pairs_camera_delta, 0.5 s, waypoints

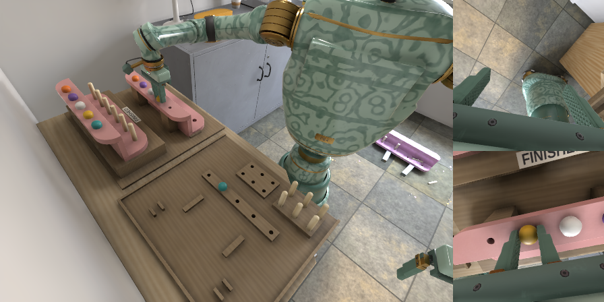R -245 -198 862, -5 66 75, -70 -56 45, 26. L 430 281 485, -5 67 74, -91 -34 25, 110. Base. Camera 638, 5 -68 -74

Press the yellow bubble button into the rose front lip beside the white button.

R: position x=+0 y=+1 z=+2 rotation rx=+0.2 ry=+0.4 rz=-0.3 grip=+12 | L: position x=-2 y=+0 z=+0 rotation rx=+0.0 ry=+0.1 rz=-0.1 | base forward=+0 left=+0 turn_left=+0.0
